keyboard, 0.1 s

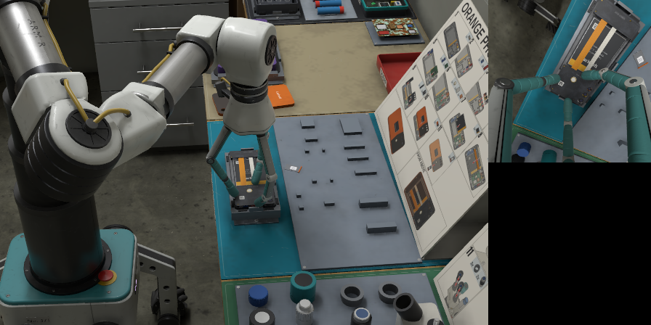R 6 922 1085, 0 100 0, 100 0 9, 44, tips 0 -24 199, 28 13 199, -28 12 199. Base. Camera 958, 0 62 78, 100 0 0

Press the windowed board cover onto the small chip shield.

> f1 x15
